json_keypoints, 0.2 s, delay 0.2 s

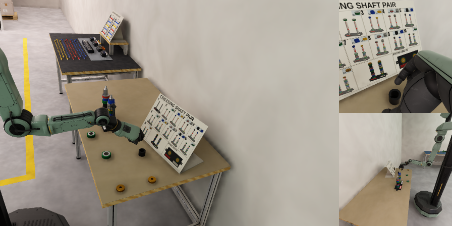R 646 116 120, 20 48 -85, 92 -39 0, 38, tips 20 16 148, 20 95 150, 8 52 89, -13 48 79. Base. Camera 499 -972 947, 25 82 -51, 97 -22 13
{"arm": {"points": [622.0, 58.1, 222.2, 619.5, 127.6, 120.1, 673.3, 104.8, 120.0], "thumb": [19.6, 16.3, 148.5], "index": [19.5, 95.3, 149.6], "middle": [8.3, 52.2, 89.3], "ring": [-13.5, 48.4, 79.4]}, "base": [0.0, 0.0, 0.000]}

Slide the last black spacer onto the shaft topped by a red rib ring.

{"arm": {"points": [656.6, 16.5, 180.5, 655.2, 85.6, 78.1, 709.2, 62.0, 78.4], "thumb": [19.1, 15.9, 148.6], "index": [19.5, 95.5, 149.7], "middle": [8.3, 52.2, 89.4], "ring": [-13.5, 48.4, 79.5]}, "base": [0.2, 0.0, 0.000]}
